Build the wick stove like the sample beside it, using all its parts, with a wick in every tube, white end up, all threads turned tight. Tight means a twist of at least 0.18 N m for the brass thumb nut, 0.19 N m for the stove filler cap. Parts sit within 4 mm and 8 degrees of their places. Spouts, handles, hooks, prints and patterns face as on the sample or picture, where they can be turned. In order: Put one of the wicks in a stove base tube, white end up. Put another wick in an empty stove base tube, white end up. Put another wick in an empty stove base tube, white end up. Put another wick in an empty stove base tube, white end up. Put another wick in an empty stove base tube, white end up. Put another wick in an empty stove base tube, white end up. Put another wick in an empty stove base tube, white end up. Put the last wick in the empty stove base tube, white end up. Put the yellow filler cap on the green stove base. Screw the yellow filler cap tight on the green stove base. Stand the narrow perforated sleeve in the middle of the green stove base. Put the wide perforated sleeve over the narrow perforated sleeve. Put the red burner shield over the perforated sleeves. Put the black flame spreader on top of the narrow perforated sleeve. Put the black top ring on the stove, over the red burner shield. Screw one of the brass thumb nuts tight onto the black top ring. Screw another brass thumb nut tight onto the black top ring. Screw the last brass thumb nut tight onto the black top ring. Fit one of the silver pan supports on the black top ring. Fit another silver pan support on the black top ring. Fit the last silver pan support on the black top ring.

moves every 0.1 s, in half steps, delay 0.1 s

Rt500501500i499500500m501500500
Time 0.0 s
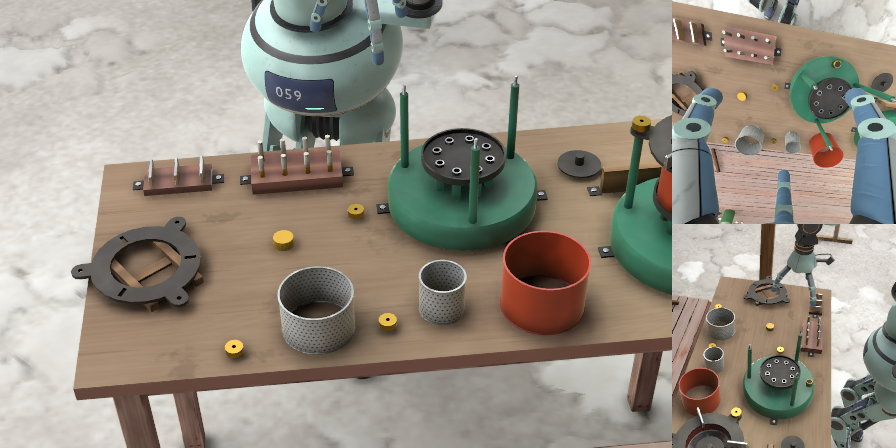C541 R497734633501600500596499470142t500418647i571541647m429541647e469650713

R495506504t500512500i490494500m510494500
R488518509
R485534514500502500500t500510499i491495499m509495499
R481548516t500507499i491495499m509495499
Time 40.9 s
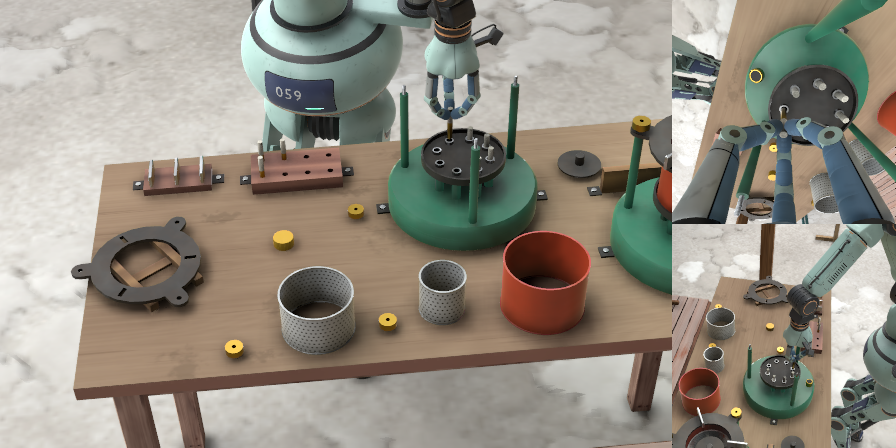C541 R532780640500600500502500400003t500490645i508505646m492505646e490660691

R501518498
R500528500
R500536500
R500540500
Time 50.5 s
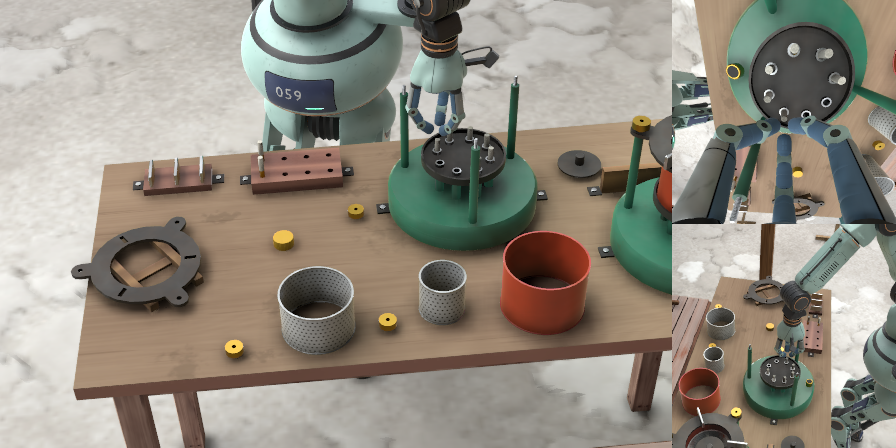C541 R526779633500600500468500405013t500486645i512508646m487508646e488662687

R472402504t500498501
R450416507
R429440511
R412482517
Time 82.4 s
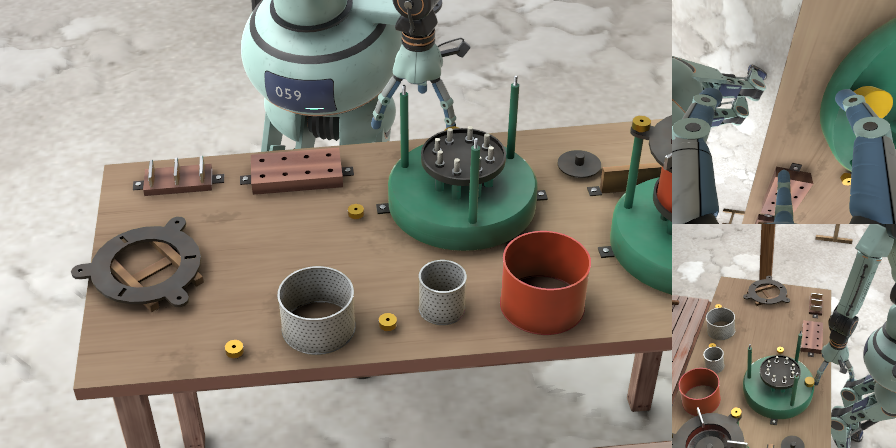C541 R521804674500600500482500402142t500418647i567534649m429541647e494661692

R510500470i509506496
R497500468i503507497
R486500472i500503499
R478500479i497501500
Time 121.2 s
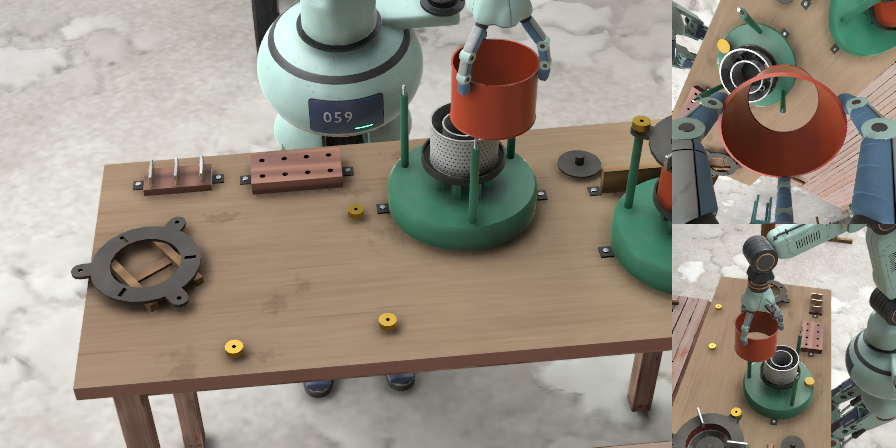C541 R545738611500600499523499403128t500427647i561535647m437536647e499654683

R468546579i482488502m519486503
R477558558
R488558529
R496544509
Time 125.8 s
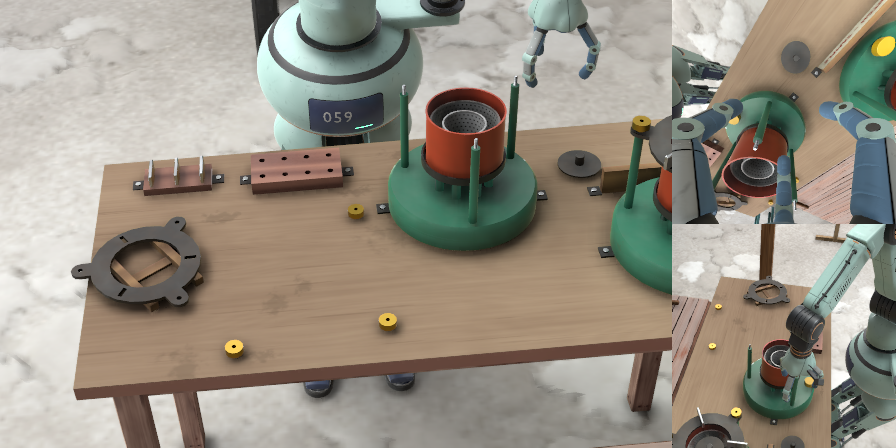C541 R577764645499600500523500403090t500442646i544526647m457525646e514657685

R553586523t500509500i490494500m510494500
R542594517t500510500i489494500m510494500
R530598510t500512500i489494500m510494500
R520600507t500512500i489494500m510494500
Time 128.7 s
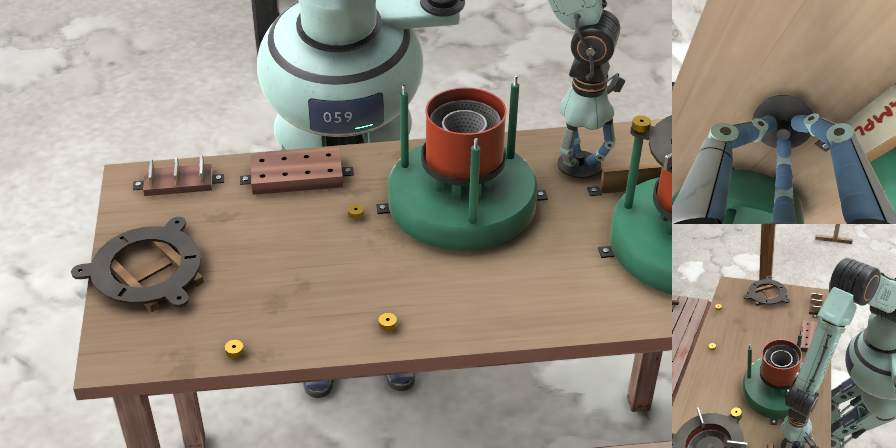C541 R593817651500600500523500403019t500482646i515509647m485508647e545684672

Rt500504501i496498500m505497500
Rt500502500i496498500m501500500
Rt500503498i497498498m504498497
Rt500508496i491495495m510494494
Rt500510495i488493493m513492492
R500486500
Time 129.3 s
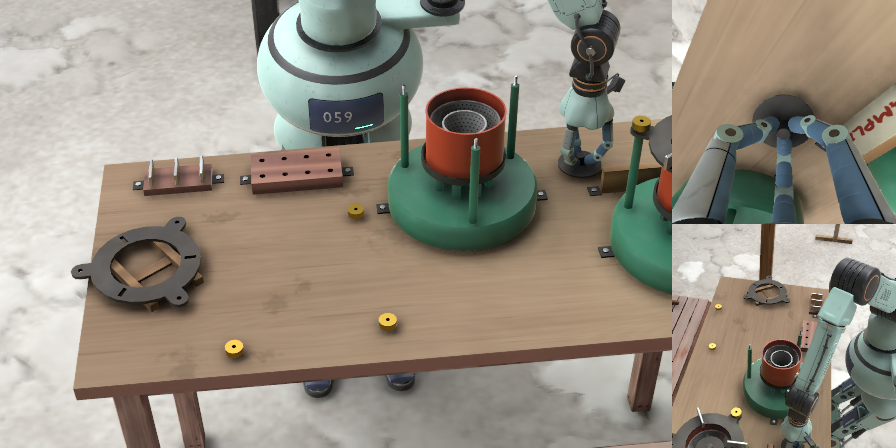C541 R593817651500600500523500403012t500485647i512507647m488507647e545684672

R500460500
R497432500i489494494m512493494
R494410501
R494398498t500510495i488493492m513492492
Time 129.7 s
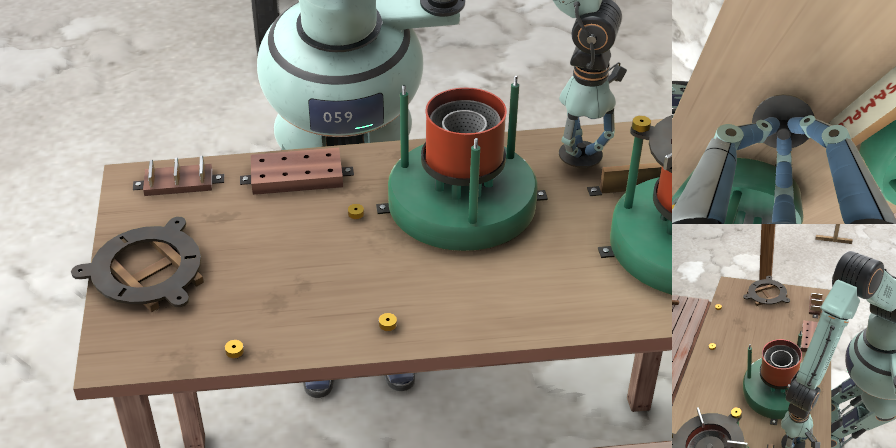C541 R593809651500600500523500403011t500486646i512507646m489507646e542679674

R492396497t500511494i486492491m515491491
R488396496t500513494i485491491m516490490
R484396495i485491491
R477398490
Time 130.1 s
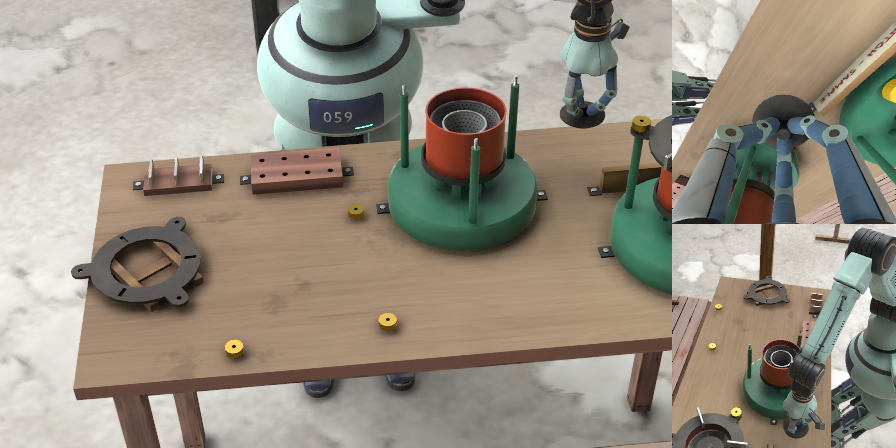C541 R591786650500600500523500403011t500486646i512507646m489507646e530667680

R470398487
R459406484
R448416479
R432432471
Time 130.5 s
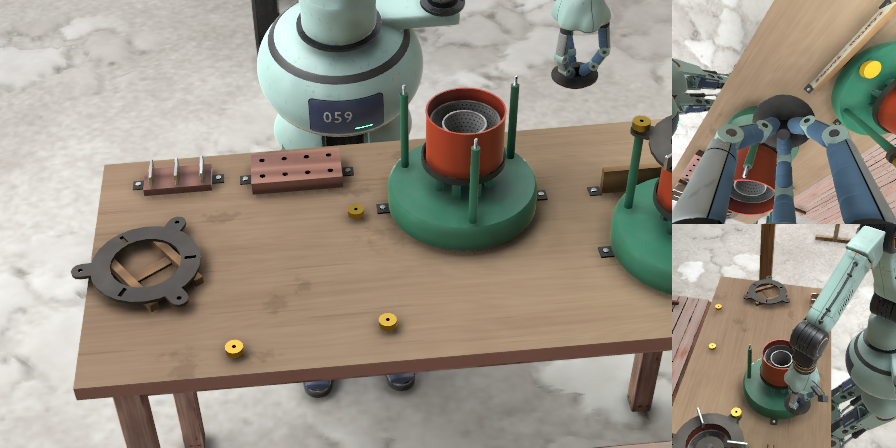C541 R584764648500600500523500403011t500486646i512507646m489507646e517658685

R415456466
R408480463
R403498462
R405514461
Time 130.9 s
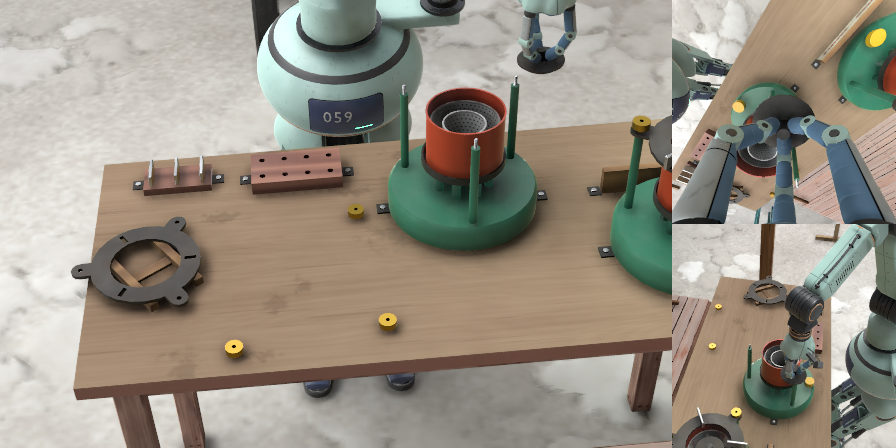C541 R567753641501600500523500403011t500486646i512507646m489507646e504653689

R405522461
R411536463
R420552467
R441562475
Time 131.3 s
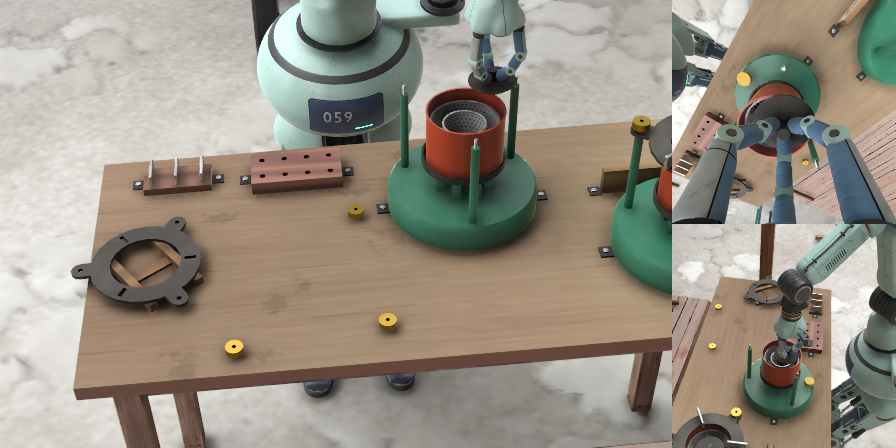C541 R546758632501600500523500403011t500486646i512507646m489507646e497652690

R470562487
R491546496
R500520500
hold
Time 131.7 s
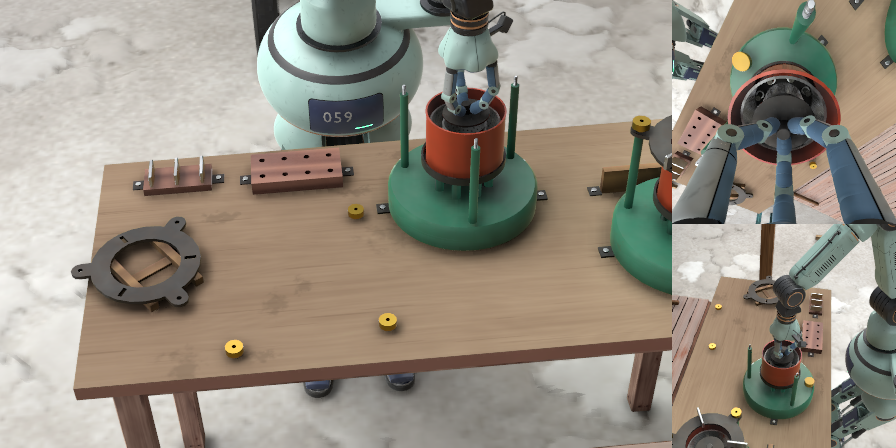C541 R538770629500600500523500403011t500486646i512507646m489507646e498653685

hold
R500500500
R498502499
R497506498502500504500
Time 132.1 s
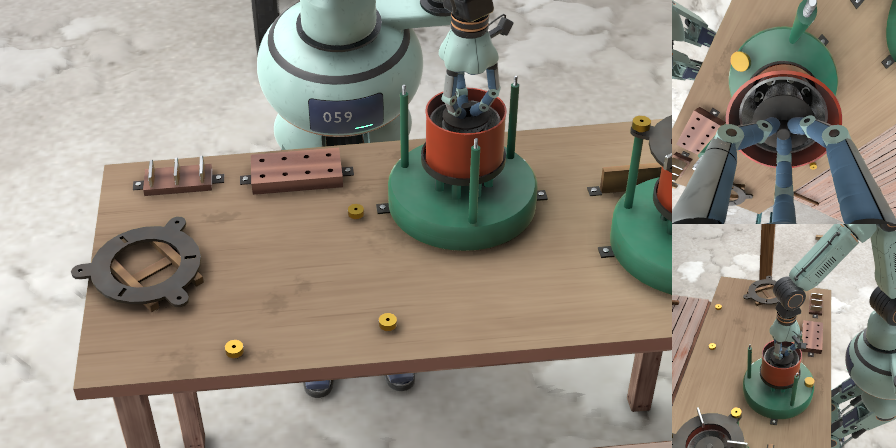C541 R538771629500600500523500403011t500486646i512507646m489507646e498654685

R497510498
R498512499
R499510502
R500510500
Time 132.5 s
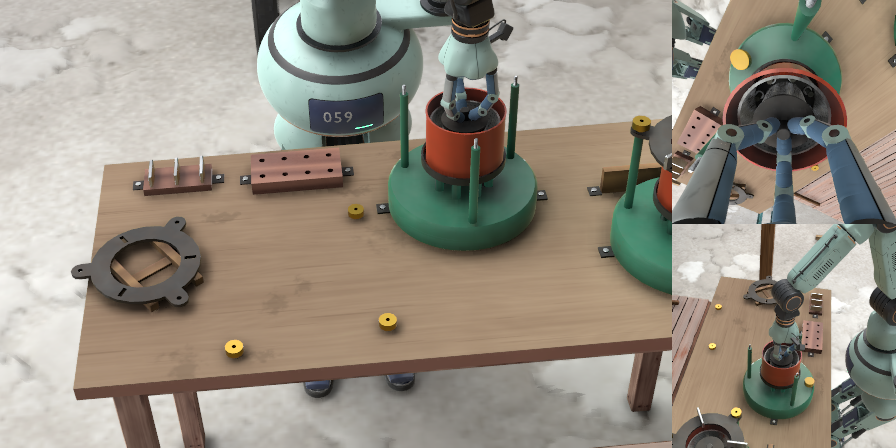C541 R537773629498600501523501403011t500486646i512507646m489507646e499654683

R500508500
hold
hold
Rt500507497i492495496m508494496
R500500500t500501500i499500500m501500500
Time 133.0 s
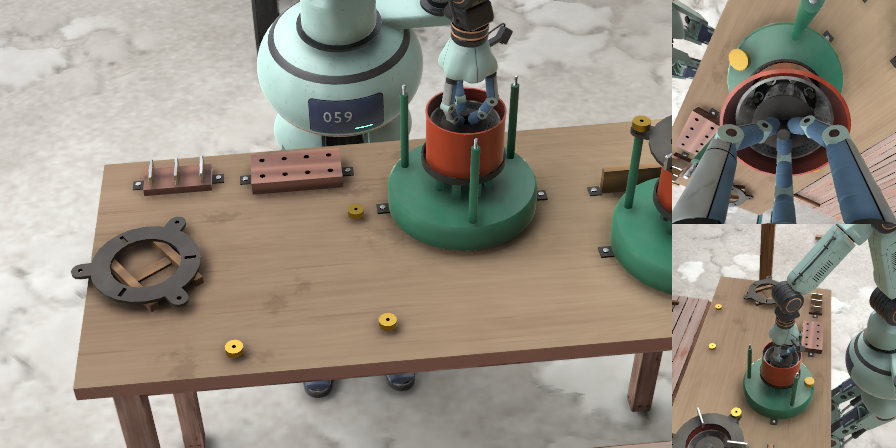C541 R537774629498600501523501403011t500486647i512507646m489507647e500655682

R500498500t500498500i502501500m498501500
R500496500t500496500i503502500m497502500
R500480500t500492499i507504499m492504499
R497460500i507504500
R479452494500498500500
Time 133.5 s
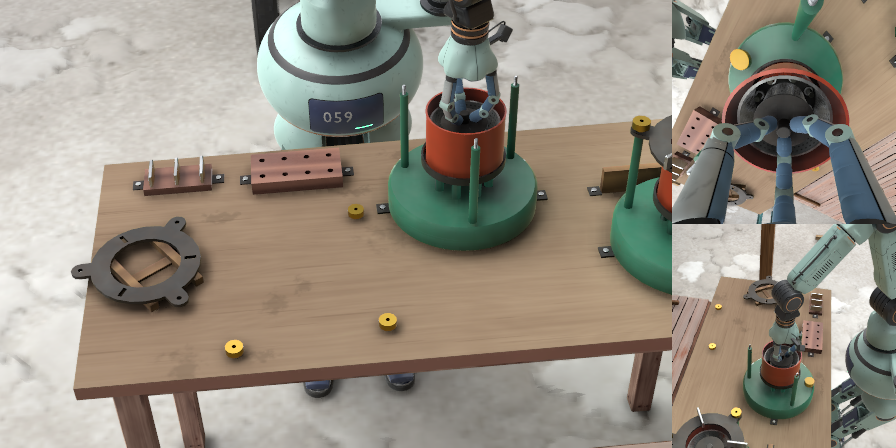C541 R537772629498600501523501403020t500481647i515509646m485509647e499654683

R464456491500496500500
R473472492
hold
hold
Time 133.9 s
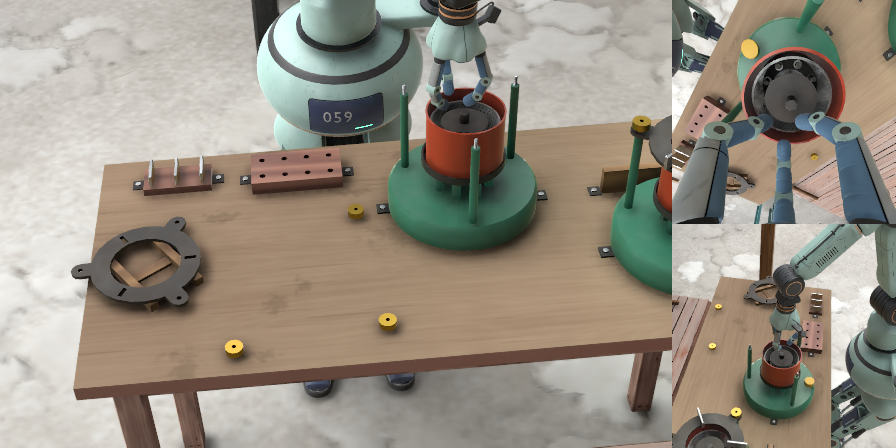C541 R532763627499600500525501403031t500477646i520512646m480512646e495652688

hold
R484484495500498500500t500493500i506503500m494504500
R463472489500496500500t500481500i516509500m484510500
R435484483500494500500t500471500i525514500m474515500
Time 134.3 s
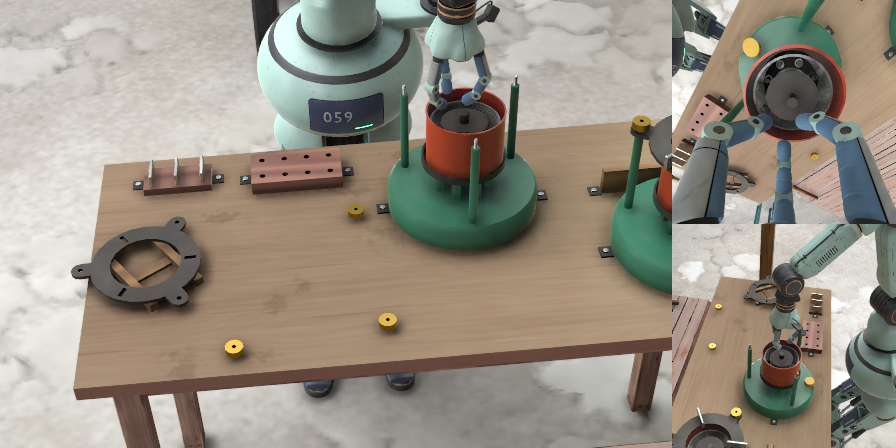C541 R531762627498600500525501403034t500475646i522513646m479512646e494652689

R414504478500492500500t500466500i531518500m469518500
R405518473500492500500t500464500i533519500m467519500
R405526473502492501500t500470500i526515500m474515500
R406532475500492503500t500484500i516509499m484509499
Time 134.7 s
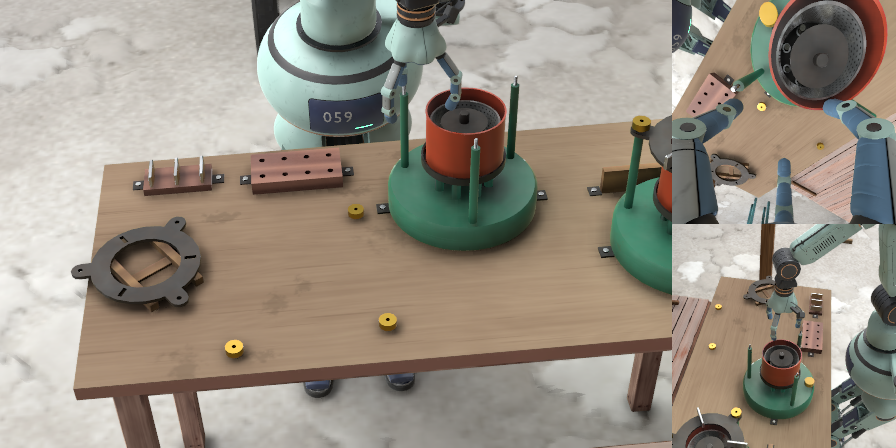C541 R514762622499600500530501405113t500435647i555532648m445532648e490651691

R406536475499492502500t500494499m494503499
R408534476500492500500
R406534475500492500500
R405536473499492502500
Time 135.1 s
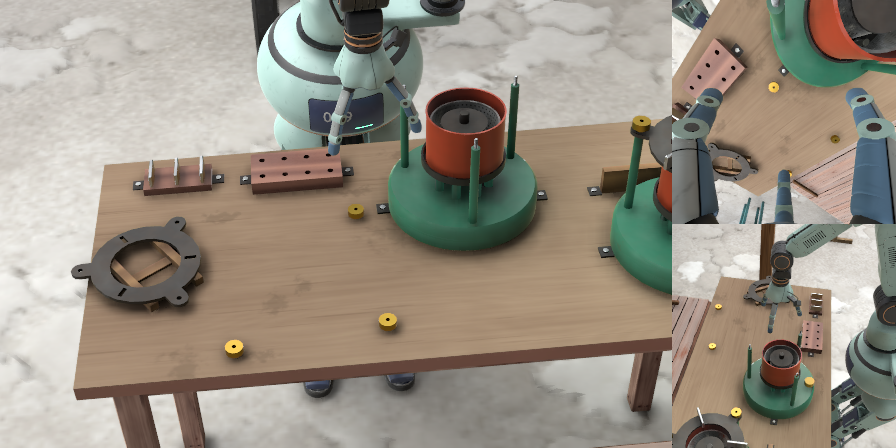C541 R493769617499600501536501407142t500418647i571541647m429541647e488652685

R405536473499492502500
R409534474499492502500
R408534473499492502500
R408534473499492502500
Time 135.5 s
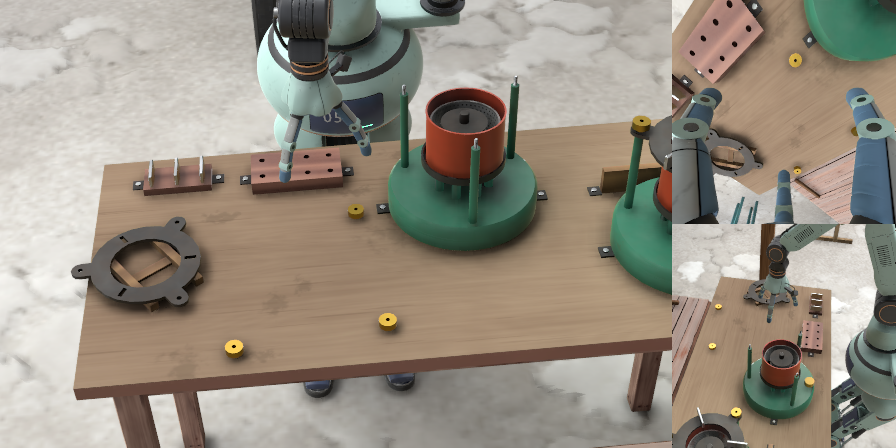C541 R472777611500600500542500409142t500418646i571541647m429541647e483656676

R405534473500492500500
R408534473500494500500
R408534473499494502500
R408534476499492502500
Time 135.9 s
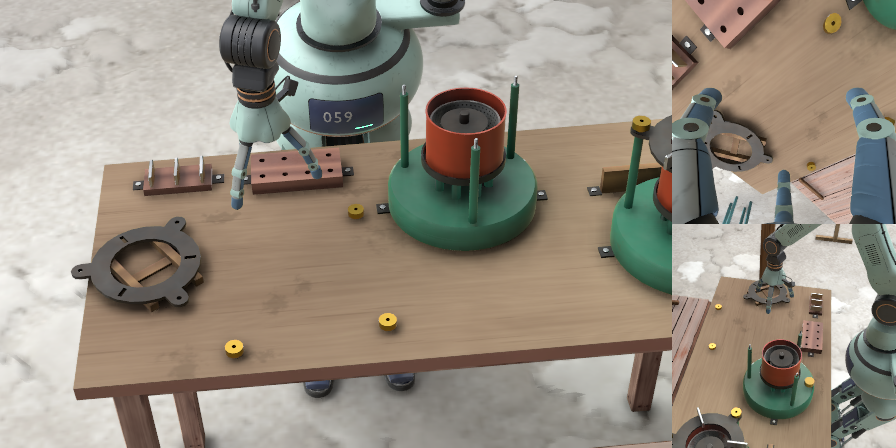C541 R451784605500600501547500412142t500418646i571541647m429541647e474662666

R408534476499492502500
R408534473499492502500
R408534473499492502500
R409536474500492500500
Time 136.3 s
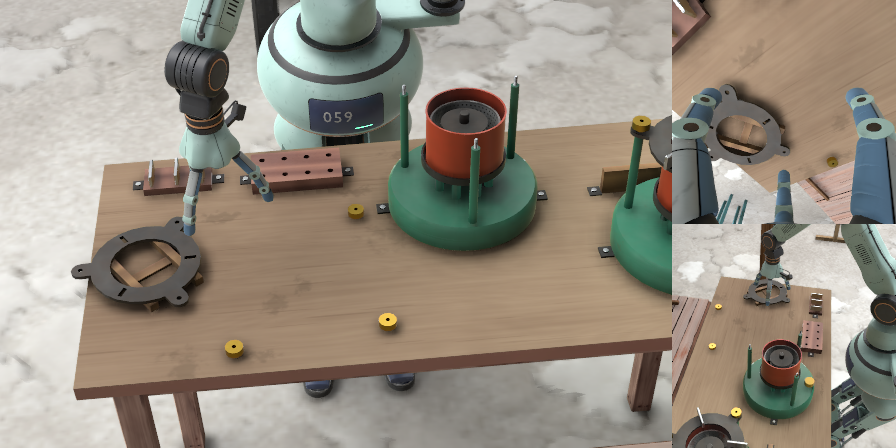C541 R431791600500600500552500415142t500418646i571541647m429541647e463671657

R408538473500492500500
R411544475499492502500
R420550477499494502500
R439552484499494502500
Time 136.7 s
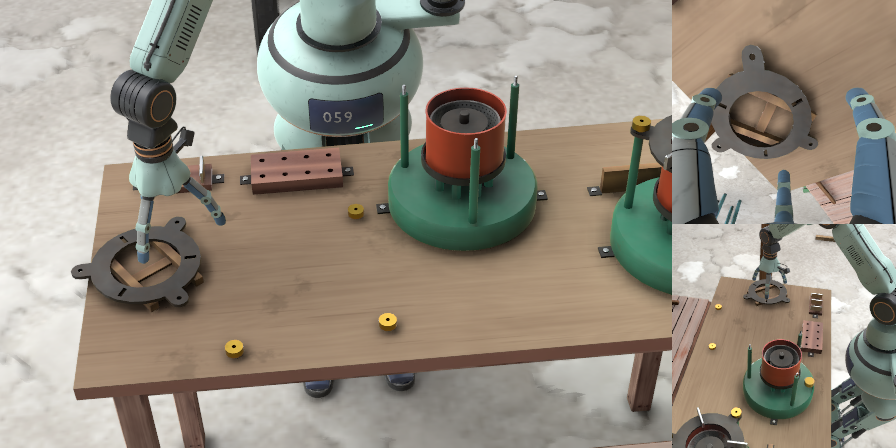C541 R411800594501600500558500418142t500418646i571541647m429541647e451683650

R463546489
R484530495499498502500
R497510498
hold
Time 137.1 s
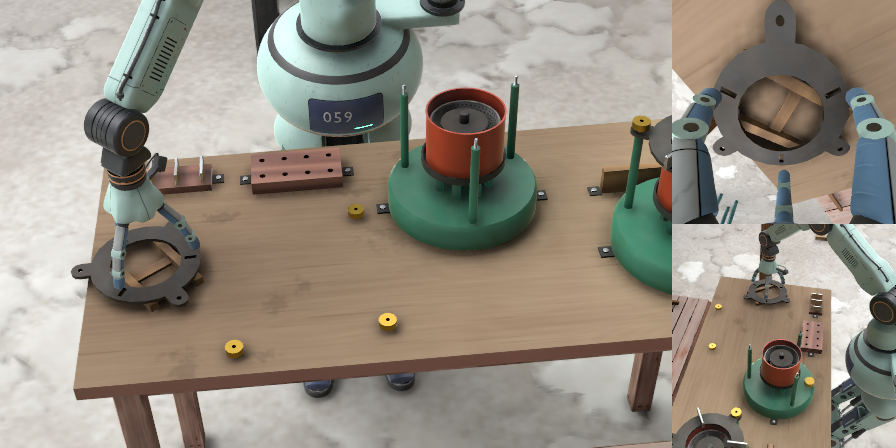C541 R401810592500600500560500420142t500418646i571541647m429541647e444693646

hold
hold
Rt500496498i504502498m496503498
Rt500487492i512507492m488507492
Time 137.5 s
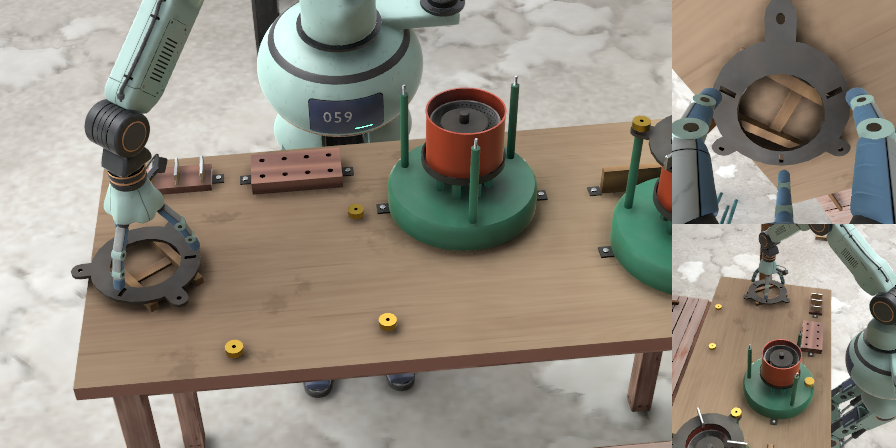C541 R401810592500600500560500420142t500417646i572541647m429541647e444693646

Rt500479485i519511486m480511486
Rt500479484i520512485m480511485
Ri514508488m486508488
Ri506504494m493504494
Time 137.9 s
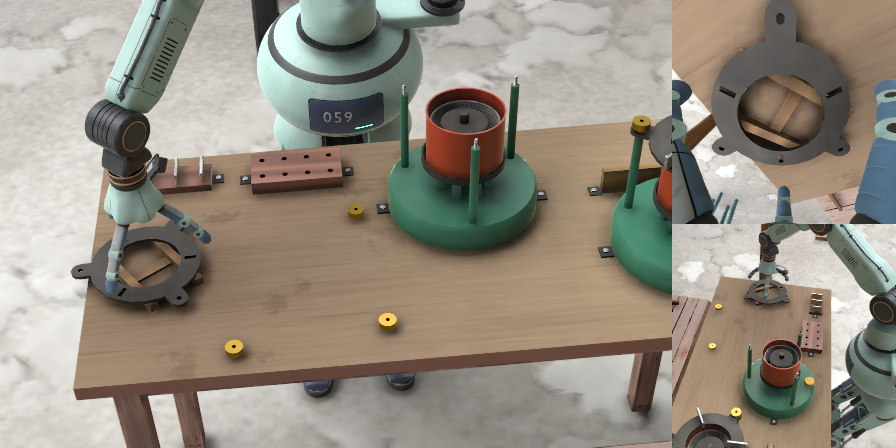C541 R401810592500600500560500420142t500395630i593553632m409552633e444693646

Rt500498498
hold
R500502500
R497512500
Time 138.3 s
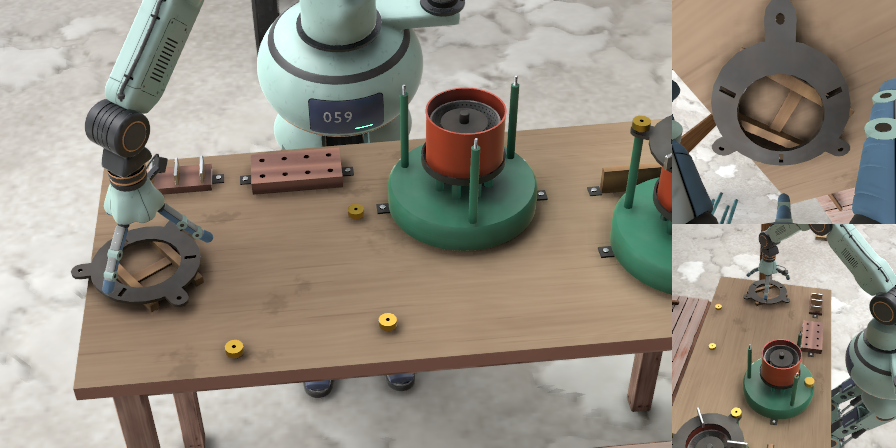C541 R401810592500600500560500420142t500391627i592553633m404555629e444693646

R496524502
R496534502i504502495
R496540502
R497536500
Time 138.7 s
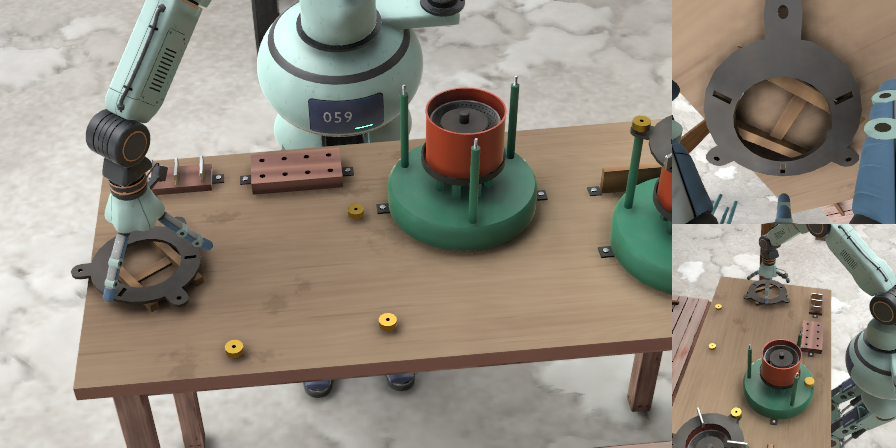C541 R400816592500600500560500420142t500391627i592553633m404555629e443696645

R500530500
R501516498
R500506500
Ri504502495
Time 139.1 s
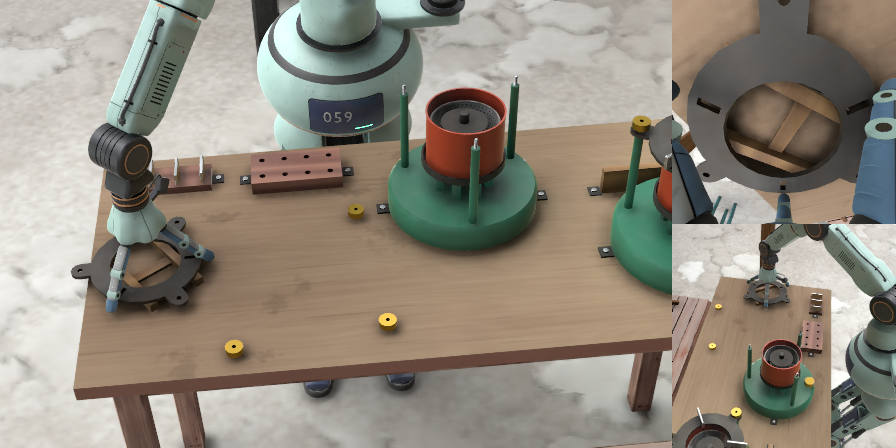C541 R400821592500600500560500420142t500391627i593553632m404555629e441700643

Ri504502494
Rt500505505i503502495m505497504
Rt500505504i503502496
Rt500505504
Rt500507505m503498501
Rt500505504m503498501
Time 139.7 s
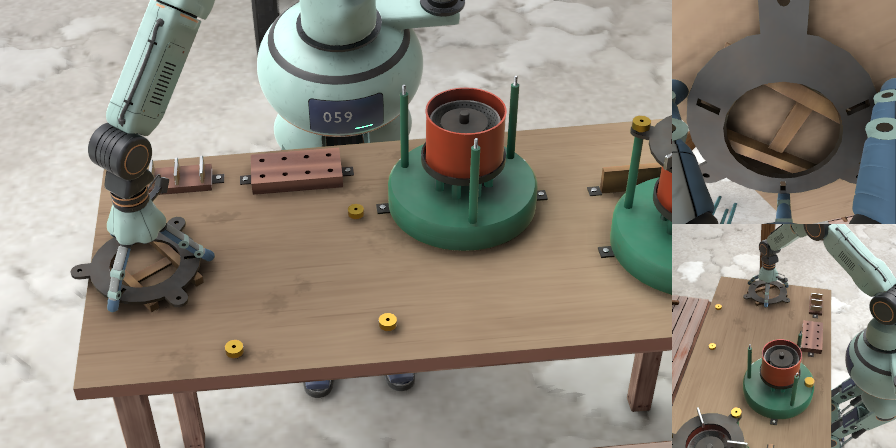C541 R400821592500600500560500420142t500396631i593554632m409552632e441700643

Rt500499500m504498502
Rt500502501i499499500m503498502
Rt500511506i490494507m512493508
Rt500518509i483490511m520488512
hold
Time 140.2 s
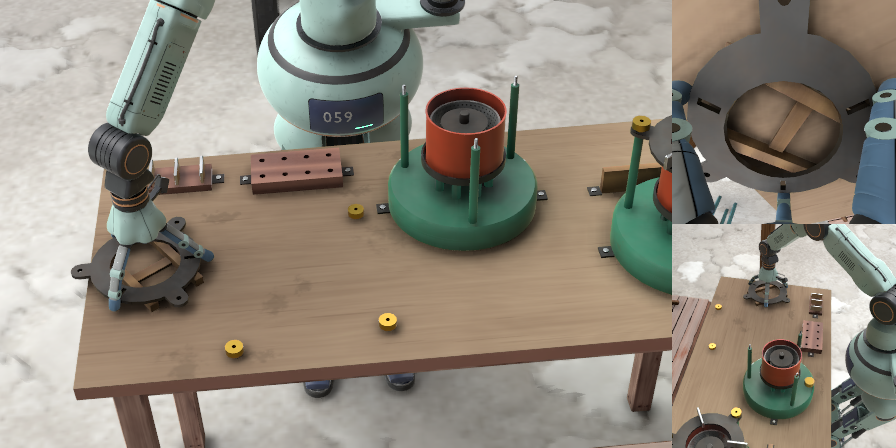C541 R400821592500600500560500420142t500399634i591553634m413550634e441700643

R502498501500502500500t500516508i485491509m520488511
R503478500t500517508i485491509m521487511
R506452502500504500500t500517508i484490510m522486512
R518424506500506500500t500516507i483490510m521486510
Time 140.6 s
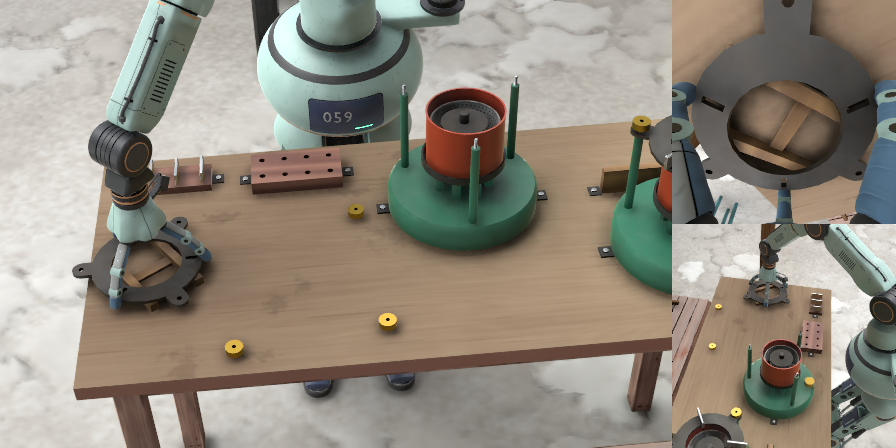C541 R400819592500600500560500420142t500403636i588550636m416549637e442699644

R534412511500508500500t500517507i478488507m523487508
R555416514500510500500t500520508i475486506m524487506
R567428518500510500500t500487497i495497501m500501500
R545458514t500486497i498499499m497502497
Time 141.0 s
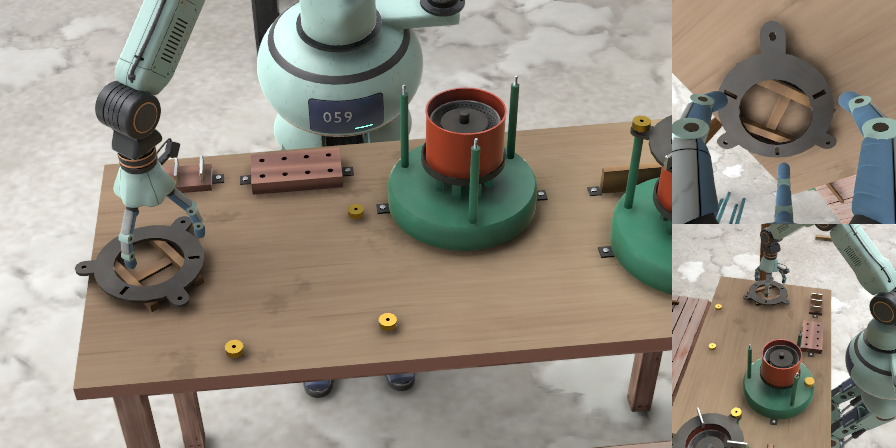C541 R408801594500600499555499416121t500428647i560535648m445532649e449684650

R516488505501502498500t500493499i501501498
Rt500510502m499500498
Rt500511502i497498500m503498500
Rt500510500i496498500m504498500
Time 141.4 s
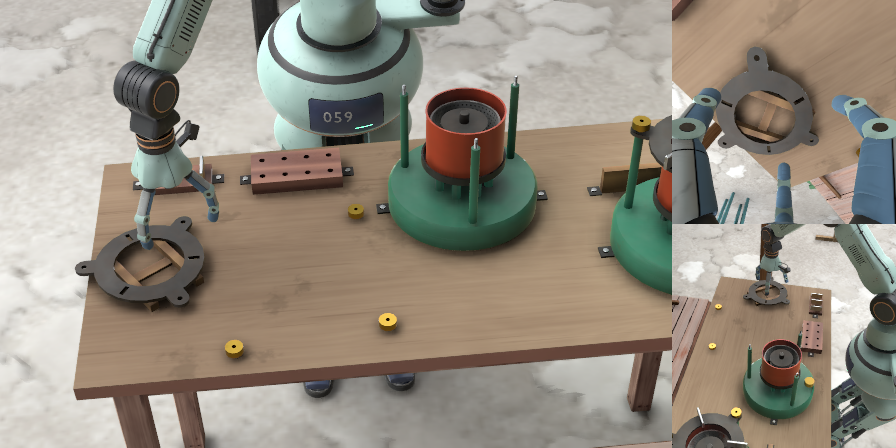C541 R414796596500600499552499415126t500420646i558534647m443533647e453679652

Rt500507500i496498500m504498500
R500500500t500505500i496498500m504498500
Rt500505500i496498500m504498500
Rt500505500i496497500m504497500
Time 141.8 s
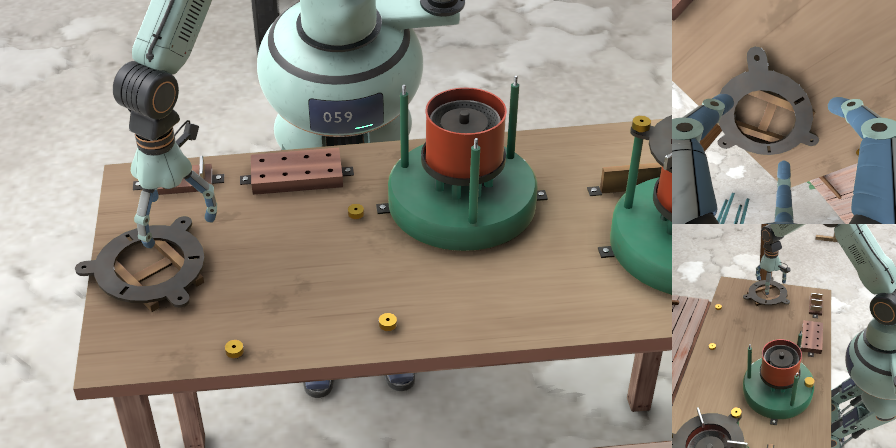C541 R414796596500600500552499415112t500431647i554531647m447531647e453679652

Rt500505500i496497500m504497500
Rt500505500i496497500m504497500
Rt500505500i496498500m504498500
Rt500505500i496498500m504498500
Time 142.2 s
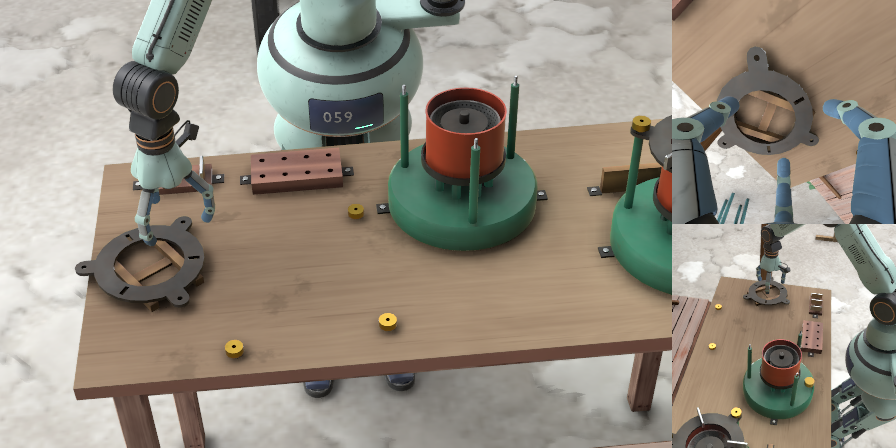C541 R414796596500600500552499415101t500437647i549528647m452527647e453679652

Rt500505500i496498500m505498500
Rt500505500i496498500m504498500
Rt500504500i496498500m504498500
Rt500504500i496498500m504497500
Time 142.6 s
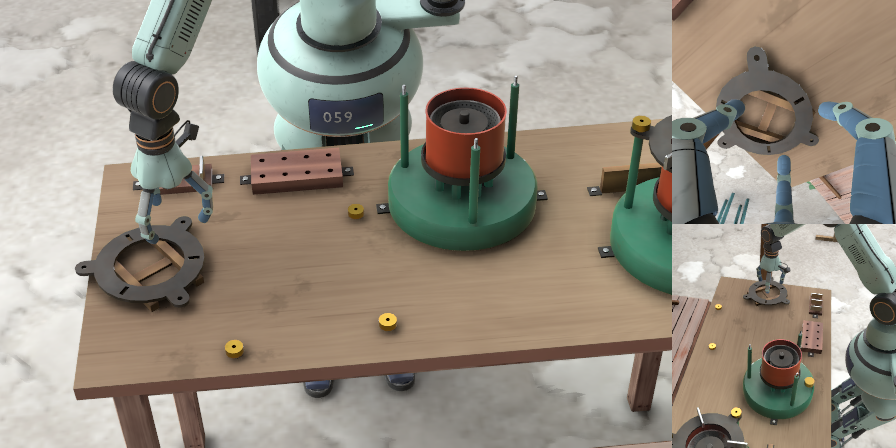C541 R414796596500600500552499415089t500444647i545526647m457525647e453679652

Rt500504500i496498500m504497500
Rt500504500i496497500m504497500
Rt500505500i496497500m504498500
Rt500505500i496497500m505498500
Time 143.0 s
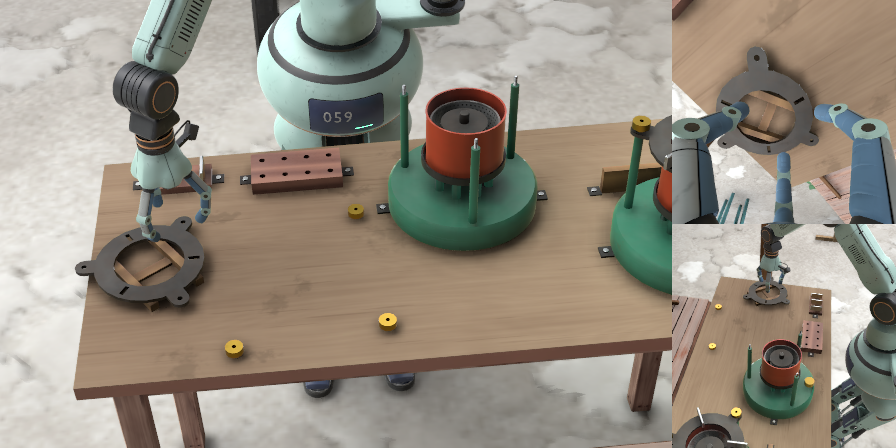C541 R414796596500600500552499415079t500449647i540523647m461522647e453679652

Rt500505500i496498500m505498500
Rt500505500i495498500m504498500
Rt500505500i495498500m504497500
Rt500505500i495498500m504497500
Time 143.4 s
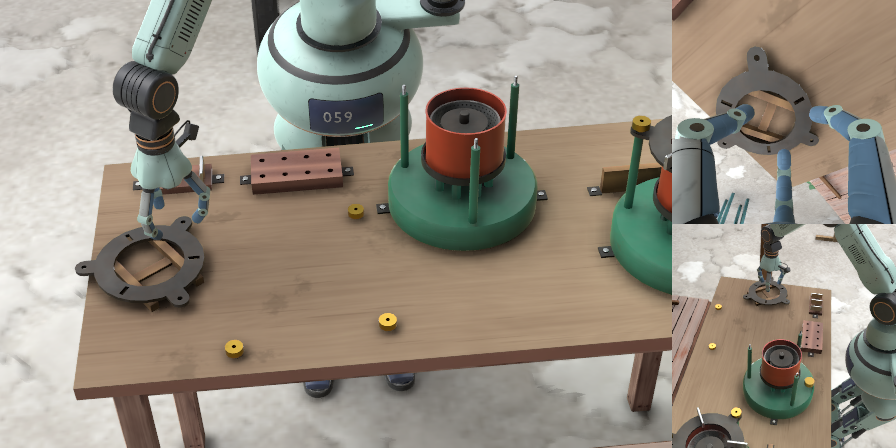C541 R414796596500600500552499415067t500455647i535520647m466520647e453679652

Rt500505500i496497500m504497500
Rt500505500i496497500m505498500
Rt500505500i496497500m505498500
Rt500505500i495497500m505498500
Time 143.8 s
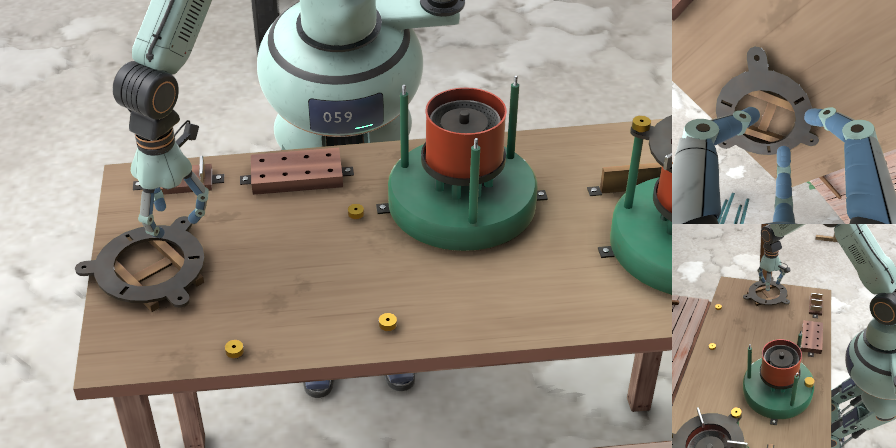C541 R414796596500600500552499415055t500461647i530517647m471517647e453679652

Rt500506500i495497500m504497500
Rt500505500i495497500m504497500
Rt500506500i495497500m504497500
Rt500505500i495497500m505497500
